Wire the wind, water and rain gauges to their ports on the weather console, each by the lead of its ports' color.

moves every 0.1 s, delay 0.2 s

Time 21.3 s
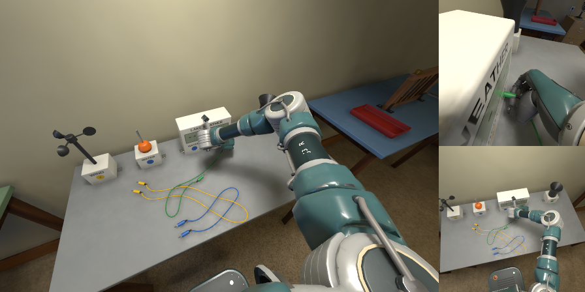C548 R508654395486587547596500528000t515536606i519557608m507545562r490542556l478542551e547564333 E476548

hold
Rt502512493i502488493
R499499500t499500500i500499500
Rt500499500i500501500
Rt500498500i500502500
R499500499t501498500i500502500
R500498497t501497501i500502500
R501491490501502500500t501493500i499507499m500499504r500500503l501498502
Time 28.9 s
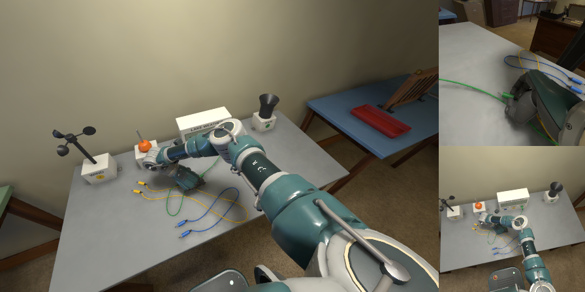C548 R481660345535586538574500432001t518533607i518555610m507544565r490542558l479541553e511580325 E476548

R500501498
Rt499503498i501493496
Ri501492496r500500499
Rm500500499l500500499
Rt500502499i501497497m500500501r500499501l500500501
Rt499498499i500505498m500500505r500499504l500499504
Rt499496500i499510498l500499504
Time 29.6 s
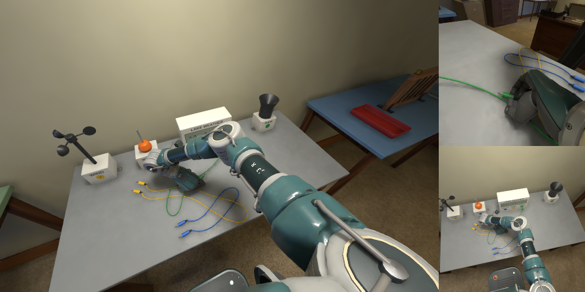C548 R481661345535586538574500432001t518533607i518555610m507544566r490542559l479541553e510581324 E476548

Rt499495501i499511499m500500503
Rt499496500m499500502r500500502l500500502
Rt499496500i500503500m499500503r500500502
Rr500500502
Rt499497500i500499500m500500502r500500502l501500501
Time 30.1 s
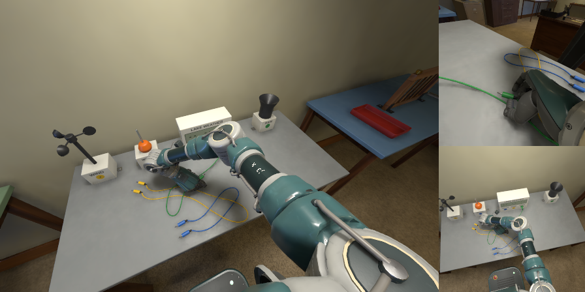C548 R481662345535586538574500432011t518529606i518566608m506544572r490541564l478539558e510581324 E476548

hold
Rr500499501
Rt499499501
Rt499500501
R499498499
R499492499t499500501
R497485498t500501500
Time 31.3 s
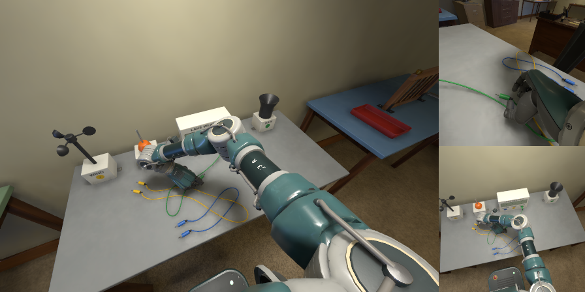C548 R477653343535586538574500432012t517528607i518566608m506544574r490540566l479539559e509577325 E476548

hold
hold
hold
hold
hold
hold
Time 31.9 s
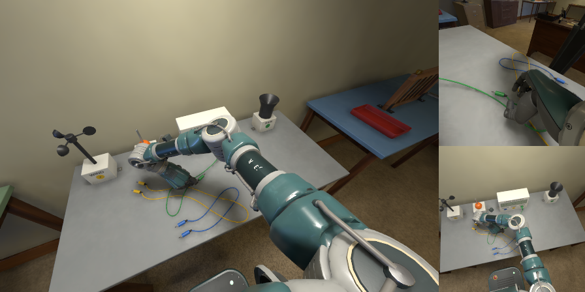C548 R473650342535586538574500432011t517528607i518566608m506544574r490540566l479539559e506576324 E476548

R505503500
R510508502501499500500
R516514505501497500500
R518517506500496500500
R514518505
R508517503
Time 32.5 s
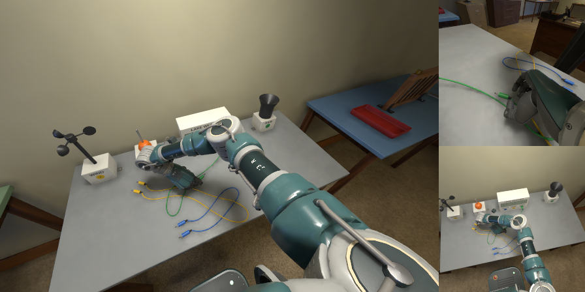C548 R479655344534585539575500434011t517528607i518566608m506544574r490540566l479539559e509577325 E476548

R503513501
R501508500
R501504500
hold
Rt500500501
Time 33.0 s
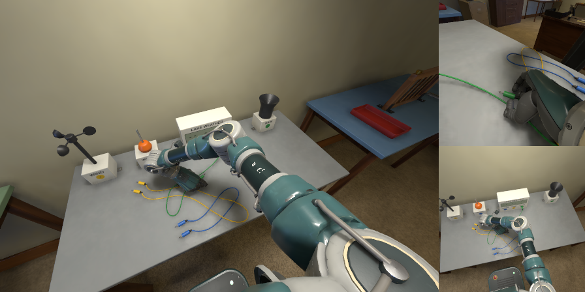C548 R482662346533586540576501435011t517528606i518566608m506544574r490540566l479539559e510581325 E476548

R501502499
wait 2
Rt500504501i500495500
hold
Rt500503501i501495500
Rt500498500i501495500
Rt499498500i500495500
Ri500495500
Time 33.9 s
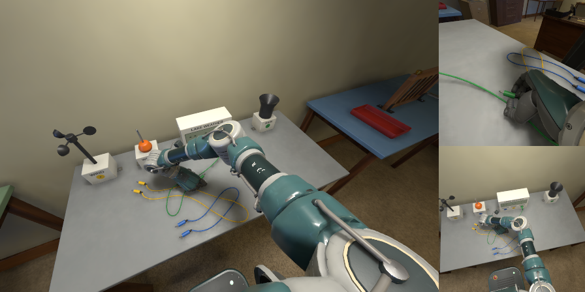C548 R481662346533586540577501436007t518530606i518561608m506544574r490540566l479539559e510581325 E476548

Ri500495500
Ri501495500
Ri501495499
Ri501497499
Rt500503500i500497498m500500499r500500499
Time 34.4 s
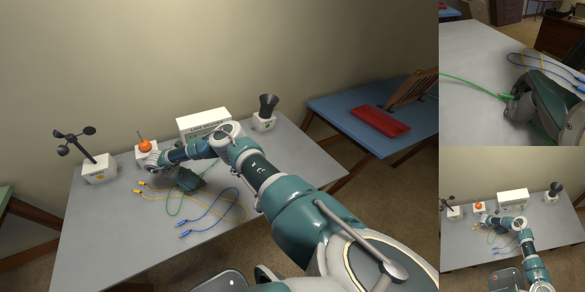C548 R482662346533586540576501436005t518529605i519555608m506544574r490540566l479539559e510581325 E476548

Rt500507499i501494496m500500497r500500497l500500497
Rt501510497i502491494
Ri502490494m500500497r500500497
Rt500509496i502488494m500500497r500500497l501500498
Rm500500497r500500497l501501498
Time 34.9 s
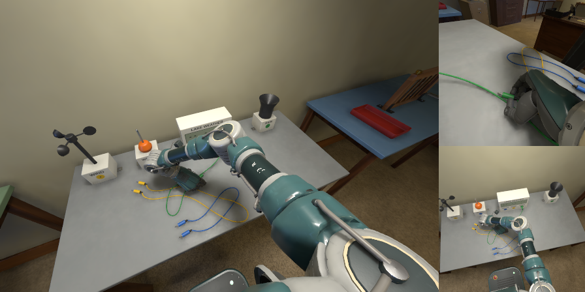C548 R482662346533586540576501436002t519532606i519554608m506544572r490540564l479540557e510581325 E476548

R502499499i502487492m500500497r500500497l501501498
R502496499t499509495m500500497r500500497l500500498
R501490499
R500482498m500500497r500501497l500500498
R499479498
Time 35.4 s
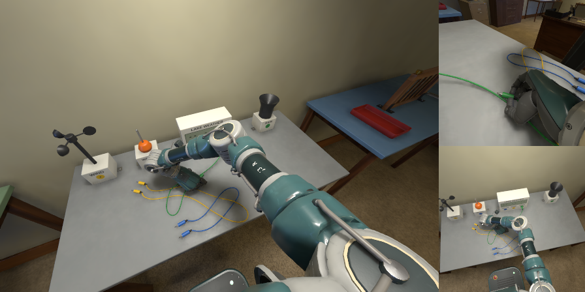C548 R482661346533586540576500436001t518533607i519554610m506544567r490540560l479540554e511580325 E476548

R499481499m500500497l500501498
R500487499
Rm500501498r499501499l500501499
hold
hold
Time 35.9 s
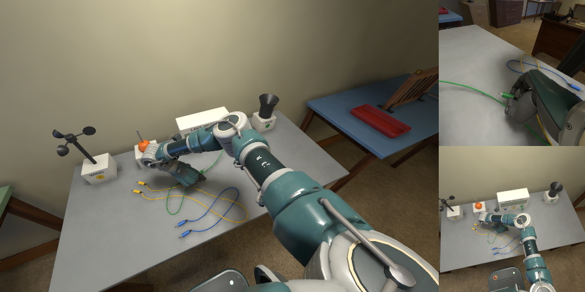C548 R482652346533586540576500435001t518533607i519554610m506544564r491541557l479541551e513575327 E476548

Rr500502499
R501499499
R510499504500497500500
R521498510500494500500
R535497518500490500500e524480511
R545497524500486500500e532475512
R552497527499485500500
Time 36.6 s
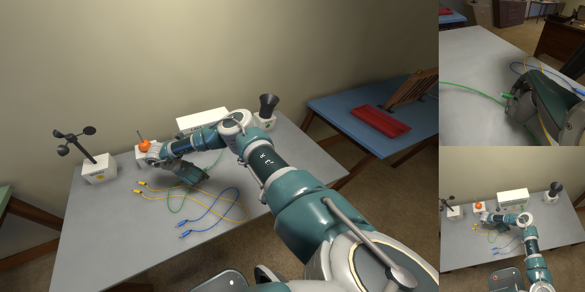C548 R487652348531586541579500439002t518533607i519554610m506545562r490543556l478541551e518574329 E476548

R554497527499485500500
R554496528500484500500e551487503
R553496528500484500500
R553496528499484500500e553490495
R553496528499484500500e559499489
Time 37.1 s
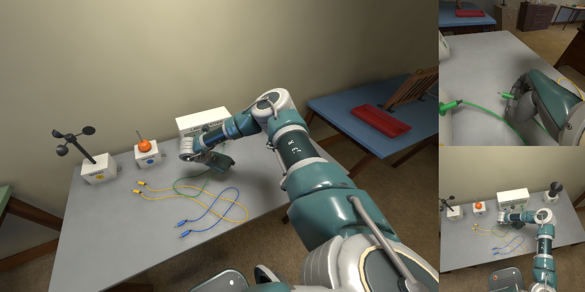C548 R513650363519586547593500463002t518533607i519554610m506545562r490543556l478541551e541562333 E476548

R554497528500484500500e560507484
R554497528500484500500e555503481
R554496528500484500500
R553496528500484500500e545498477
R553496529500484500500e542501475
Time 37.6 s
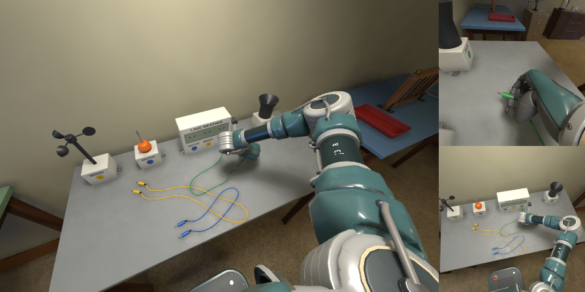C548 R542650379504587549600500492001t518533607i519554610m506545562r490543556l478541551e571561327 E476548

R553497531500484500500e533499478
R551498535501484500500
R545500538501485500500
R531505540500486500500
R514508541500489500500
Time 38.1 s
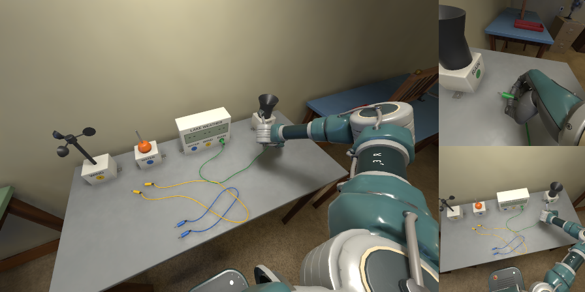C548 R570649396489588547597500523001t518533607i519554610m506545562r490543556l478541551e591560315 E476548

R500508534501494500500e479514514
R492506522501498500500e481514512
R493503510e488511507
Re494505503
hold
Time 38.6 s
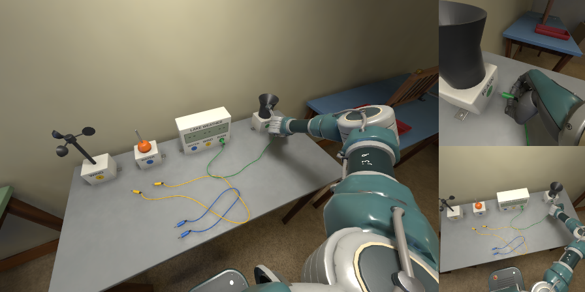C548 R578653414482588544592500539001t518533607i519554610m506545562r490543556l478541551e586564318 E476548

hold
hold
hold
hold
R498499501499502500500
R496500503498503500500
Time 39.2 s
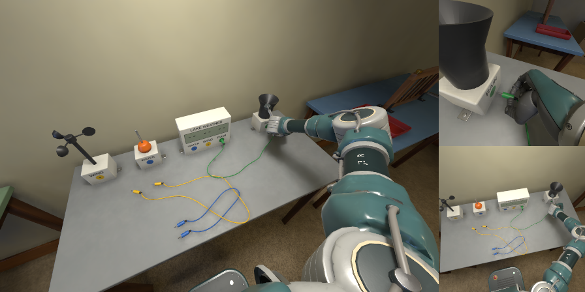C548 R577653416482588544592500538001t518533607i519554610m506545562r490543556l478541551e585565319 E476548

R495500504
R497499503
R498498503
R498498503
R497499502
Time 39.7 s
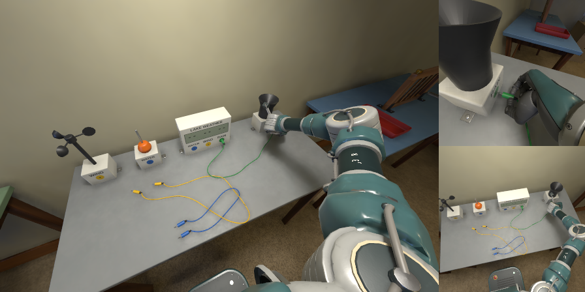C548 R576654417483589543593500536001t518533607i519554610m506545562r490543556l478541551e582566321 E476548

R498499501
R498499501
hold
hold
hold
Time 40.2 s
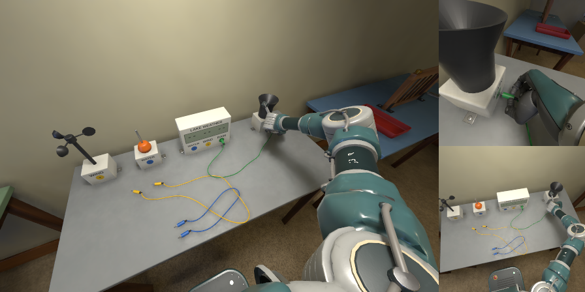C548 R575654419483589543593500536001t517533607i519554610m506545562r490543556l478541551e580567322 E476548

hold
R498498500t501512493i503484490m500500501r500500501
R498497500t503519488i505478484l500500501
Rt503523484i506475479
R497498501i506475478
R497498502500501500500t504524483r500500499l500500499
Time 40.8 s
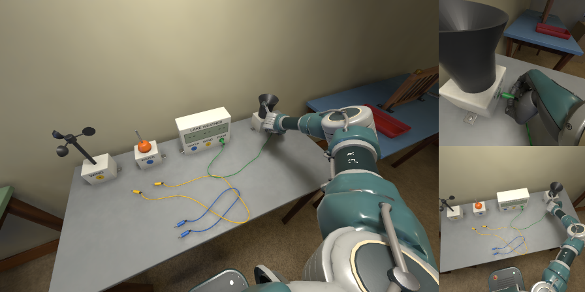C548 R575653419483589543593500536001t517533607i519554610m506545563r490543556l478541551e580567322 E476548

R496498502500502500500i507474478m500500499
R495498504501503500500
R495498505501504500500
R495497506500505500500
R494497507500505500500
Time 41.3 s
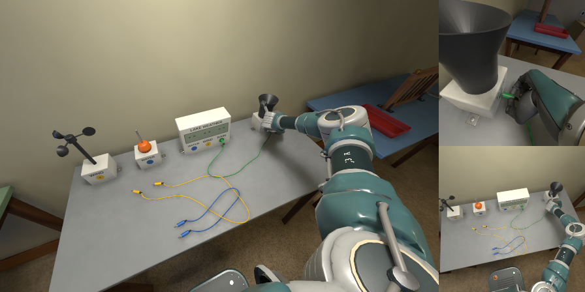C548 R575653420485589544595500532001t517534607i518555610m506545562r490543556l478541551e578567323 E476548

R494497508501505500500
R494498509501505500500
R496498507
R496497506
hold
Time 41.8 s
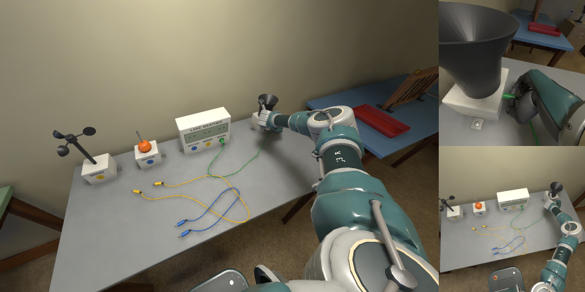C548 R574653423489589545597499524001t515534607i518555611m506545562r490543556l478541551e573569326 E476548

hold
R498498503500499500500
R499498501500498500500
R500499499500497501500
R500499498
R499499498500499500500
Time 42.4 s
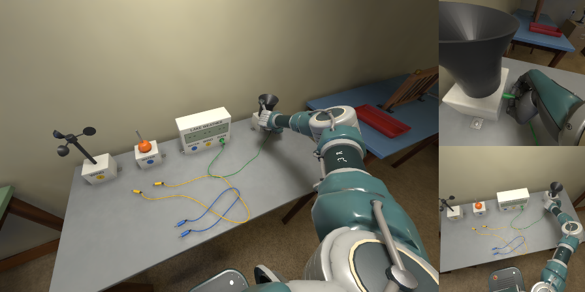C548 R574653422488589545596499526001t515534607i518555611m506545562r490543556l478541551e574569325 E476548

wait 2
Rt503518488i505479484
R498499500t501507497i502492496
Rt500499500i500501500
hold
R499499499t500498499i499502500
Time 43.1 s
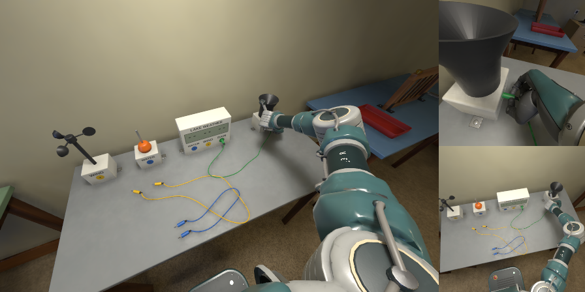C548 R574653421487589545596500528001t516534607i519555611m506545562r490543556l478541551e575568324 E476548

R500498497t500497500i499502500
R501492492500500503500t500494500i499507499m500500502r500499502l500499501
R499486485500499508500t501492501i499512498m500499506r500497503
R489483477501500516500t501496499i499510497m500498507r500498506l501498505
R476483472502502525500t501501499i500504498m500499507r500499504l501499504
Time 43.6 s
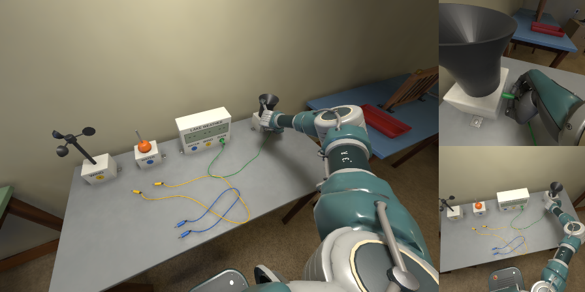C548 R574652420486588544596502528007t516530607i518559611m506545563r490542556l478541551e578567323 E476548

R469486473502506531500i500499499m500500506r500500503
R466491475501510535500r500501504l500501503
R466494477500512536500i500498500l500500503e517498486
R466496478499514535500m500500501
R466496478496516535500m500500501r500500502
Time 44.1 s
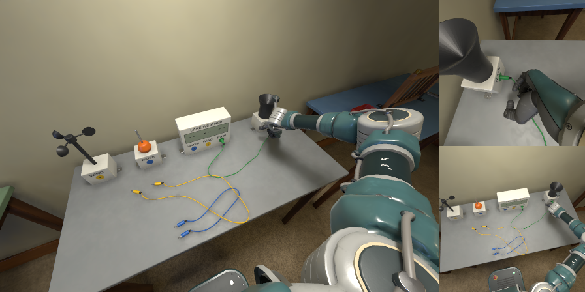C548 R560644408451572550587544521012t517528606i517567608m506543573r490540562l478540556e594562313 E476548

R466496478494516535500l501500501
R466496479493517534500r500499501
R466497478491517533500
R465498478489517533500l500499501
R465497478488517532500
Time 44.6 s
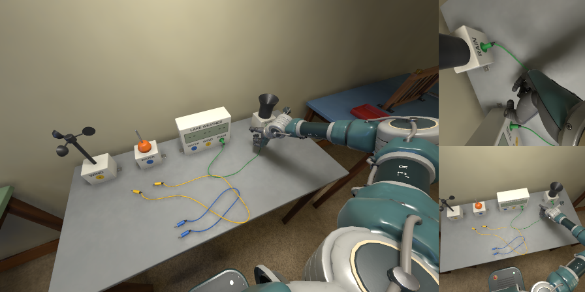C548 R542641398433536565545589496011t517528606i517566608m506543574r490541566l479540559e600562307 E476548

R465498478487517531500
R465498478485517530500e498502502
R465498478483517529500
R464497479483517529500
R464498477482516528500
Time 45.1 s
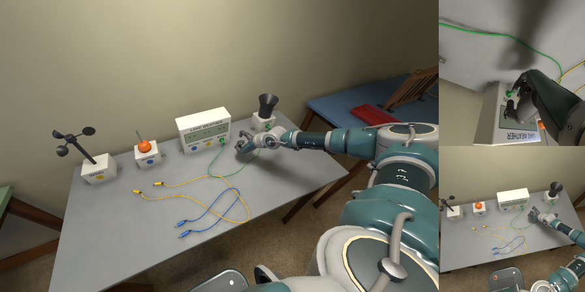C548 R524639388442515580482593469011t517528606i517566608m506543574r490540566l479539560e601564306 E476548

R464498477480516527500e491502509
R464498477479517526500
R463498478479517526500
R464499478478516526500
R466499478476516525500
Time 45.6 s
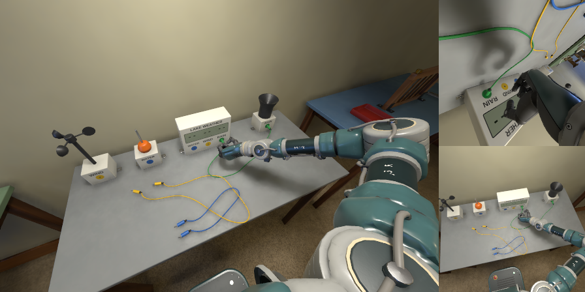C548 R506639378461521590428555457011t517528606i517566608m506543574r490540566l479539560e596565310 E476548

R467499479476516524500
R466499479476516524500e487515507
R466500479475516524500e485515508
R466500480475516523500
R467500480475516522500
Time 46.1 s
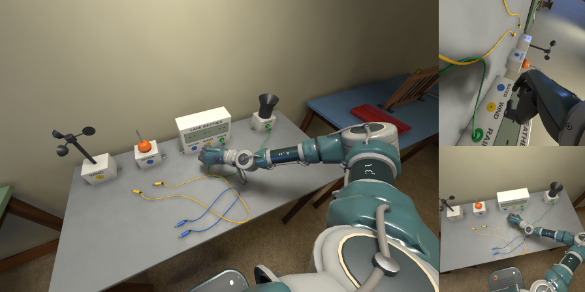C548 R489640368474545585404497472011t517528606i517566608m506543574r490540566l479539560e590572314 E476548

R467501479474516521500
R466502479474517521500
R465502480474518520500e475521506
R465503479474518519500e473521505
R465503478473518519500e472523503
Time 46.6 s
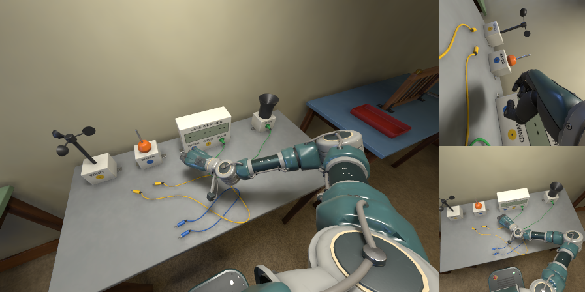C548 R471642356473572564413453515011t517528606i517566608m506543574r490540566l479539560e580583318 E476548

R464505477473519518500
R463505477473520517500
R462506477474521515500
R462507477474522514500e457530492
R462509475475524513500e453529489
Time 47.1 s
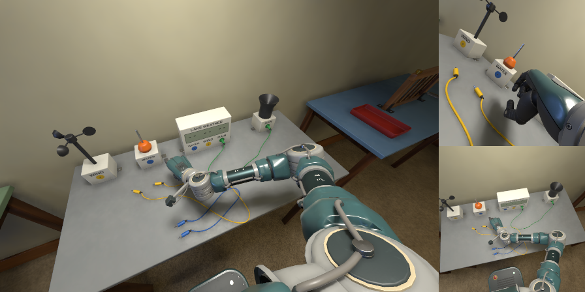C548 R451645344462586533446450568011t517528606i517566608m506543574r490540566l479539560e563597319 E476548

R462510475476526511500e449530483
R462510476478526509500e446529478
R464509477480525507500e447523476
R471507481485522505500e454512482
R479505486490517503500e465505487
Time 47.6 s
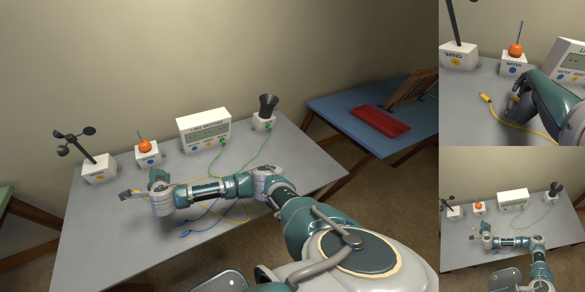C548 R430650331451586513495483598011t517528606i517566608m506543574r490540566l479539560e537614311 E476548

R489502493495509501500
hold
hold
hold
R500500499
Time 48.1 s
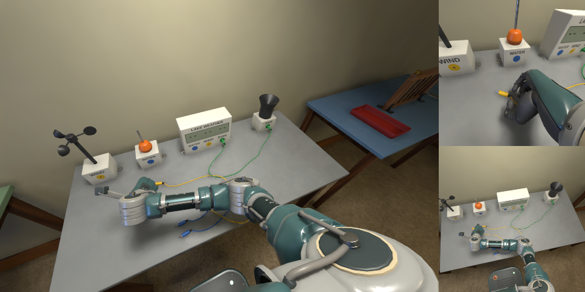C548 R421653325450586510520500598011t517528606i517566608m506543574r490540566l479539560e522618305 E476548

hold
hold
R497503502t500502499i500498499
R494507505t501509497i501491496m500500498r500500498l500501498
R491512507t501502499i501497499m500501500r499500500l500501500
R489516508t501509497i501492497m500500498r500500498l500501498
